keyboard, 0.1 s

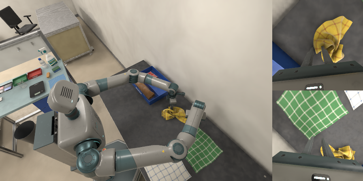R 298 1069 493, 1 100 0, -97 1 25, 35. L 171 1124 699, -1 100 -1, 2 -1 -100, 34. Base. Camera 1150, -10 77 63, 99 13 0

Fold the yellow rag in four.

L> f3
